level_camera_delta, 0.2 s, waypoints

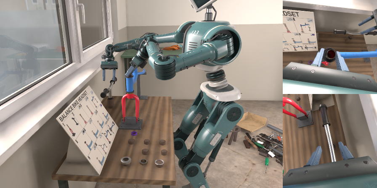R -232 452 1560, -4 89 -46, -100 1 10, 56. L -76 345 1297, -58 79 20, 33 0 95, 37. Base. Camera 662, -1 34 94, 100 2 0

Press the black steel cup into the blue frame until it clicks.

R500501500500500500500 L500511501500500499499
